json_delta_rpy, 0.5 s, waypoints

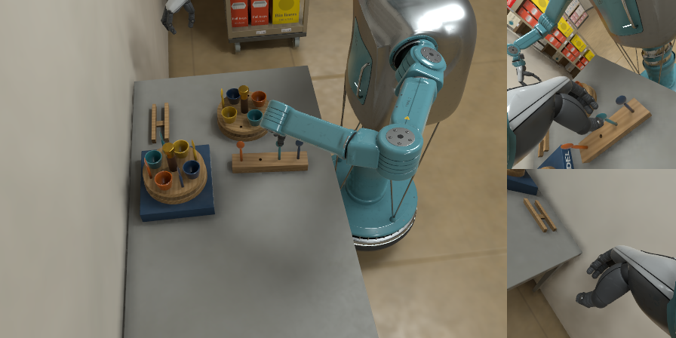R 673 -255 137, -1 0 -100, 95 32 -1, 44, tips 15 17 125, 21 76 126, 5 76 125. L 420 246 126, 0 0 -100, 10 99 0, 19, tips 15 -30 124, 21 -64 125, 4 -64 126. Base. Camera 576 1094 1170, -5 -58 -81, -99 12 -2

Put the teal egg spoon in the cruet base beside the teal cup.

{"right": {"position": {"x": -0.1, "y": 0.0, "z": 0.1}, "grip": 0.47, "thumb": {"thumb_x": 0.1, "thumb_y": 0.1, "thumb_z": 0.0}, "index": {"index_x": 0.0, "index_y": 0.1, "index_z": 0.0}, "middle": {"middle_x": 0.1, "middle_y": -0.1, "middle_z": 0.6}}, "left": {"position": {"x": -0.3, "y": -0.3, "z": -21.6}, "rotation": {"roll": 0.0, "pitch": 0.0, "yaw": -0.8}, "grip": 0.21, "thumb": {"thumb_x": 0.2, "thumb_y": 0.4, "thumb_z": 0.0}, "index": {"index_x": 0.0, "index_y": -0.3, "index_z": 0.0}, "middle": {"middle_x": 0.0, "middle_y": -0.3, "middle_z": 0.0}}}
